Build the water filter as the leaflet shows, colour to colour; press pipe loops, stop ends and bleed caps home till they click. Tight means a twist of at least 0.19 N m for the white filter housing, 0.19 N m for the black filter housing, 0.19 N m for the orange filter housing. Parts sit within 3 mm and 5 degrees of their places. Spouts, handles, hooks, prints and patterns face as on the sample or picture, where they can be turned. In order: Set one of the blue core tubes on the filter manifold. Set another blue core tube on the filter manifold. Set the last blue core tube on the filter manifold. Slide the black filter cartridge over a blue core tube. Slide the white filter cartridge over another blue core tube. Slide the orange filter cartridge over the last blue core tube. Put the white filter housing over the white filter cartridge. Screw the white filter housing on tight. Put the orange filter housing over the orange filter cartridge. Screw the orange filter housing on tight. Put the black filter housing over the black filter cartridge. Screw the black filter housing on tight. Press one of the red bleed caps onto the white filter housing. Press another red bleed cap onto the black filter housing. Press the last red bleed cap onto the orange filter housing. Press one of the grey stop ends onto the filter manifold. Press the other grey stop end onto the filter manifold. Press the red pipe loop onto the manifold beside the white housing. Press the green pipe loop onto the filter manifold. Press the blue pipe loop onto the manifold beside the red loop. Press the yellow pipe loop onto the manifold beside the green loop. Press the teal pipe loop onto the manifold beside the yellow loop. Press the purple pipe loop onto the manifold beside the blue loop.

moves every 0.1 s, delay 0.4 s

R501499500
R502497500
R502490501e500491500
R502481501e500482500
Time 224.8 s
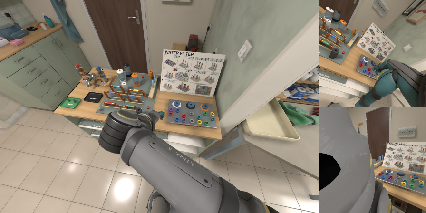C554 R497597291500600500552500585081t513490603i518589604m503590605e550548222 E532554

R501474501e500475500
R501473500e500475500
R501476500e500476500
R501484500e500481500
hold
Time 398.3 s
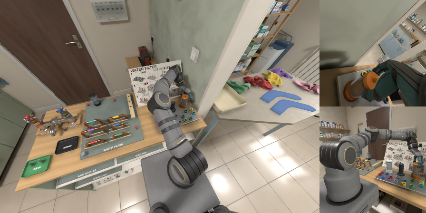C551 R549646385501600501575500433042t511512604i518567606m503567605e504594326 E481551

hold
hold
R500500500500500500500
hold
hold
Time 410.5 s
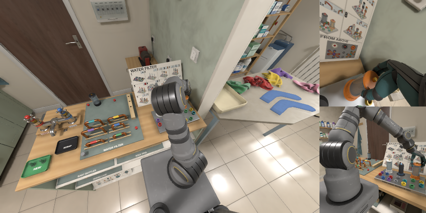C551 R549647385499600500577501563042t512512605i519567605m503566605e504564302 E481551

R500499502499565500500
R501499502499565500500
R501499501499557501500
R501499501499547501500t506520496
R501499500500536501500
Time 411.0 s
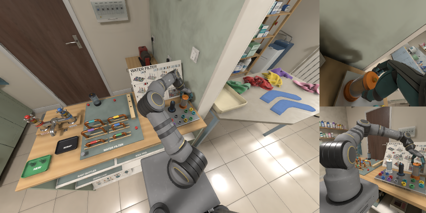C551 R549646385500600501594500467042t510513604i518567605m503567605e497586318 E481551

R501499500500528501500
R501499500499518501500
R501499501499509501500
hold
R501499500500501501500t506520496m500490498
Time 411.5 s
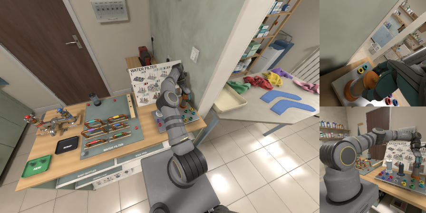C551 R549647385501600501553500415042t511513604i518568605m503567605e512596329 E481551

hold
hold
R501500500500500500500
hold
hold
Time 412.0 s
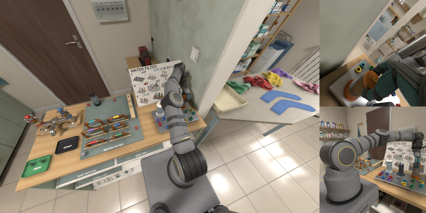C551 R549647385501600500542500409042t512513605i518568605m503567606e518598331 E481551

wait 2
R502499501t502510498i500493499m500496499
R502499501499499502500t500501500i500499500m500499500
R502499501499498502500t500499500i500501500m500501500
R502499501500496502500t500498500i500501500m500501500
R501499501500487501500t501498500i500502500m500502500
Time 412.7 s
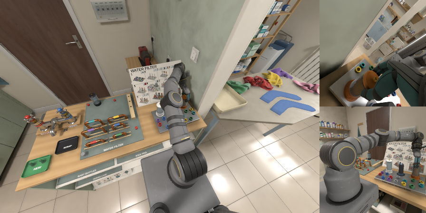C551 R549647385502600501542500409042t513513605i518568605m503567606e517598331 E481551

R500500500500476501500t501497500i500502500m500502500
R499500500499462500500t501492500i500508500m501508500
R499500500500451500500t500493500i500507500m502508499
R499500499500443500500i500504500m501505499
R500500498500438500500i500499500m501500500
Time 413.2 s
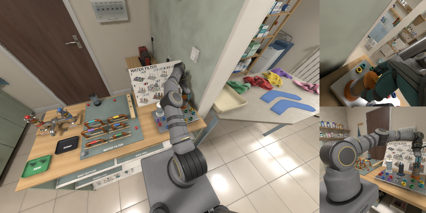C551 R550646385501600501551500414048t513510605i518571605m502570606e513596330 E481551

R500500498499436500500
R500500499500435499500
R500500499500435499500
R500501499500436500500
R500501499500438500500
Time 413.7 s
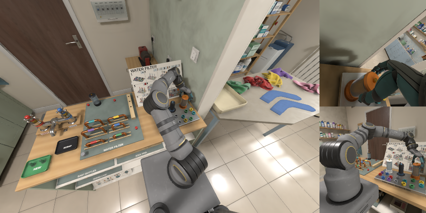C551 R549646385500600501595501470061t513503605i518577606m503577605e498585318 E481551

R500501499500441501500
R500499500501448500500e569469484
R501497501501456500500e562481488
R501497501501462500500
R502498501500463501500e548496494
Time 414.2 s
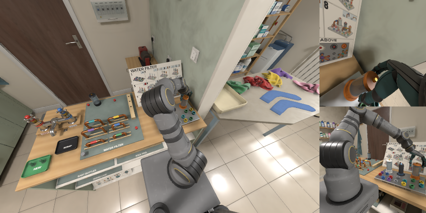C551 R549647385499600499576501565060t513503605i518576606m504576606e505563302 E481551

R502498501500462501500
R501498502501463501500
R500498502501474501500
hold
hold
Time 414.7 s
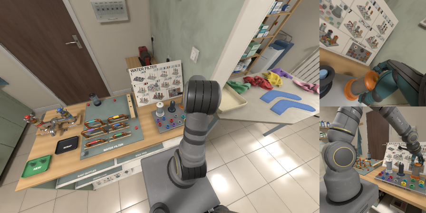C551 R549647384501600499508501600060t513503605i518576606m504576606e535554297 E481551

R500500501500500501500
hold
hold
Rt500503500i500498500m500497500
R500500500500501500500t500505500i500496500m500495500
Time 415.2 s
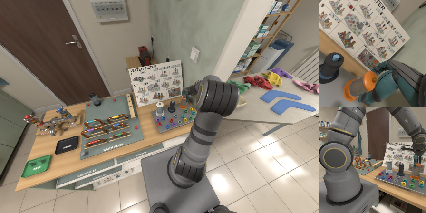C551 R549646384501600500479500598060t513503605i518576606m504576606e541555297 E481551

R500500500500502500500
R500500500500502500500t500504500i500496500m500495500
R500500500500502500500t500504500i500496500m500495500
R500500500500504500500t500504500i500496500m500495500
R500500500500513500500t500504500i500495500m500497500
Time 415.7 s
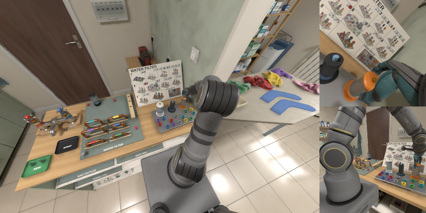C551 R549646385500600500480500598053t513507605i518573606m504572606e541555297 E481551

R500501500499523500500t500504500i500501500m500500499
R500501500499531500500t500502500i500499500m500498499
R500501500500534500500t501510499i499493499m500494499
R499500501500536500500t501517497i499487498m500491498e457503505
R499501501500540500500t501519496i499485498m500490498
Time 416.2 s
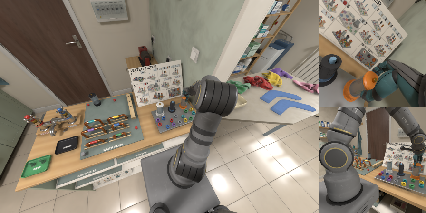C551 R549646384500600500495500600046t513511605i518569606m504569606e538554296 E481551

R500500501500543500500t501520496i500485498m500490498e443515511
R500499501500547499500
R501499501500554499500
R500499501500557499500t502520496
R500499501501547499500
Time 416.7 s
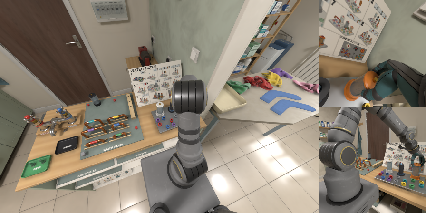C551 R549647385499600499551501586042t513513604i518568605m504568605e517557299 E481551

R500499501501534499500
R500499500500525500500
R501499500500522500500t507520496m499489498
R501499499500517500500
R500499499500512500500t510521496i497488498
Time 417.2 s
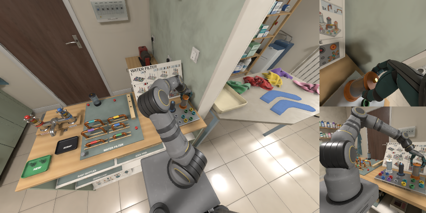C551 R549647385500600500595500532042t509513604i519567605m504568605e498570305 E481551

R500499499500509500500
R500499500500508500500t511521496m500490498
R500499500500508500500
R500499500500508501500t512521496
R500500500500500500500
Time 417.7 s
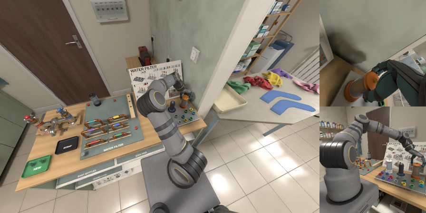C551 R549647385500600500600500505042t508513604i519567605m504568605e496577310 E481551

Rt514521496i497487498
hold
hold
hold
Rt513519496i498488498m500492498
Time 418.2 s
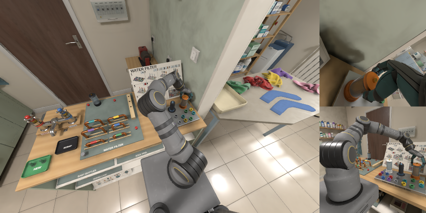C551 R549647385500600500600500500042t509513604i519567605m504567605e496578312 E481551

Rt506509499i499495499m500496499
R500499501t500499500i500501500m500501500
Rt500499500
Rt500498500i500501500m500501500
Rt501498500i500502500m500502500
Rt501496500i500504500m500504500
Rt502491500i500509500m500510500
Rt502491500m500508500
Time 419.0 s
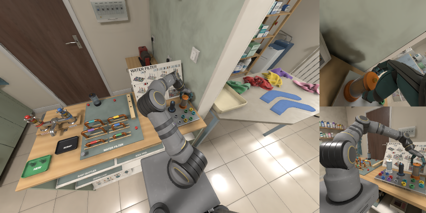C551 R549647385500600500600500500045t509511604i518569605m504569606e496578312 E481551

Rt503493500i499505500m500505500
Rt502497500
hold
hold
hold
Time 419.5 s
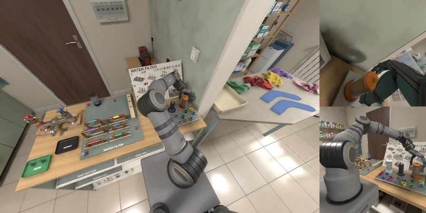C551 R549647385500600500600500500064t511501604i518578605m504578606e496579312 E481551

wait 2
R501499500
R501490500
R500478500
R494470503500495500500
R487469508500489499500
R477476514500484499500
R470484518500481499500
R466493520500479499500
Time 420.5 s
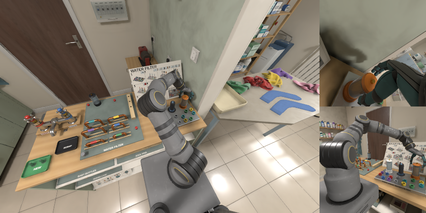C551 R549643385500600500600500500065t512500604i517578605m504578606e496577311 E481551

R465497521500478499500
R464500521500478499500
R465502521501479499500
R465504521501479499500
R465506521501479499500
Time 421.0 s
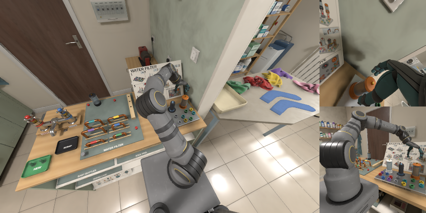C551 R537634392502600501596498527065t512500604i517578605m504578606e495573306 E481551

R467507520501480499500
R471510518501482500500
R478512513501485500500
R486513509500488500500
R493509505500492500500
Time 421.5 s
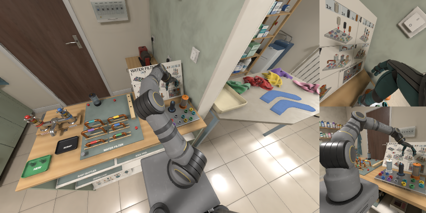C551 R522635401504600502583496555065t512500604i517578605m504578606e494574306 E481551

hold
hold
hold
hold
hold
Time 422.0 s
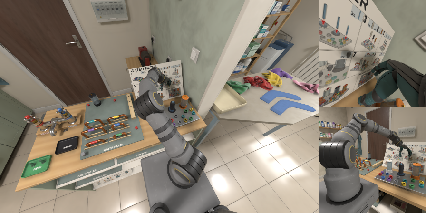C551 R512640406504600503568495573065t512500604i517578605m504578606e494576307 E481551

R501500500
R502500500
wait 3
B500501500
B500506500
B500515500
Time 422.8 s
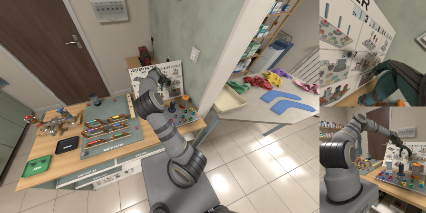C551 R513640406503600504568495573065t512500604i517578605m504578606e494576307 E481551

B500525500
B500535500
B500543500
B500551500
B500557500
B500563500
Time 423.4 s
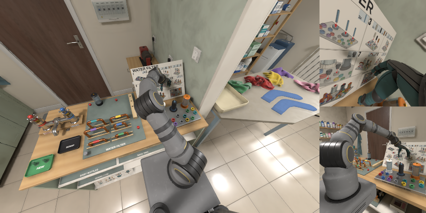C551 R512640406503600504568495573065t512500604i517578605m504578606e492576307 E481551

B500567500
B500571500
B500572500
B500573500
B500572500
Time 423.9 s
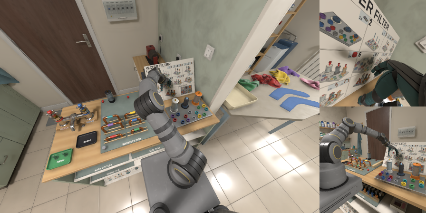C551 R512640406503600504568495573065t512500604i517578605m504578606e490576306 E481551

B500570500
B500566500
B500561500
B500554501
B500547501
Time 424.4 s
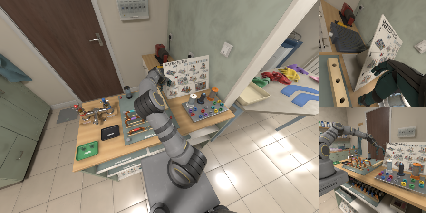C551 R513640406503600504568495573065t512500604i517578605m504578606e494576307 E481551

B500539500
B501531500
B500522500
B500512500
hold
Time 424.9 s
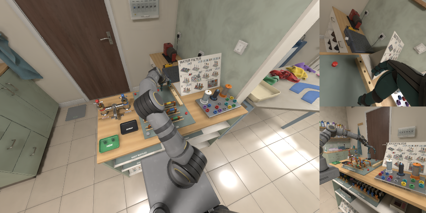C551 R513640407504600504568495573065t512500604i517578605m504578606e495575308 E481551

hold
hold
hold
hold
hold
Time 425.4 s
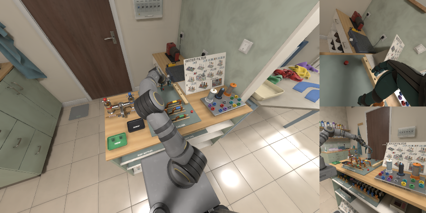C551 R513640407504600504568495573065t512500604i517578605m504578606e495575308 E481551

R495494503500495500500
R489489507501489500500
R479487514501483500500
R471489519501480499500
R465493522501479499500
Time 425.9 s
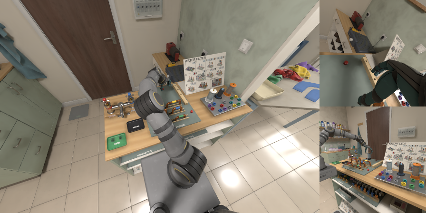C551 R512640407503600504567495574065t512500604i517578605m504578606e494575307 E481551

R463497522501478499500
R464499522502478500500
R464501523502478500500
R464504523502478500500
R464506523501478501500
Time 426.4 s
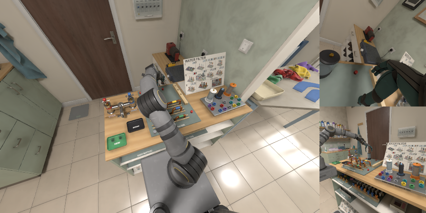C551 R500636414504600506545493589065t512500604i517578605m504578606e497575309 E481551

R468509521501479501500
R472510518501481501500
R479512513501485500500
R487512509501489500500
R494509504501494501500
